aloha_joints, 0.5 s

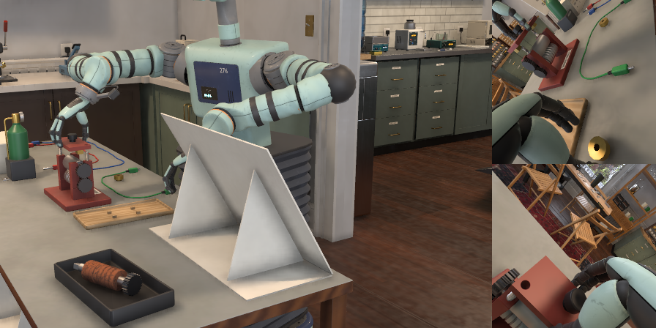R joints 90 39 -67 92 87 -111 121, 582 -55 154, 0 0 -100, 97 -26 0, 50, tips 13 8 105, 18 70 105, 3 71 105. L joints 68 82 -74 120 96 -41 6, 445 220 49, 0 0 -100, -54 84 0, 50, tips 13 -7 104, 18 -70 105, 4 -70 105. Torso joints 211. Base. Camera 1456 1317 496, -73 -64 -25, -66 75 0
[1.183, 1.439, -1.284, 2.090, 1.680, -0.715, 0.100, 0.63, 0.013, -0.007, 0.104, 0.018, -0.070, 0.105, 0.004, -0.070, 0.105, 1.574, 0.678, -1.163, 1.614, 1.527, -1.939, 2.112, 0.62, 0.013, 0.008, 0.105, 0.018, 0.070, 0.105, 0.003, 0.071, 0.105, 0.211, 0.000, 0.000, 0.000]

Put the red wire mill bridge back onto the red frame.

[1.183, 1.441, -1.283, 2.092, 1.679, -0.715, 0.101, 0.63, 0.013, -0.008, 0.104, 0.018, -0.070, 0.105, 0.004, -0.071, 0.105, 1.542, 0.695, -1.142, 1.632, 1.496, -1.886, 2.083, 0.43, 0.016, 0.044, 0.094, 0.017, 0.045, 0.100, 0.003, 0.058, 0.102, 0.211, 0.000, 0.000, -0.001]
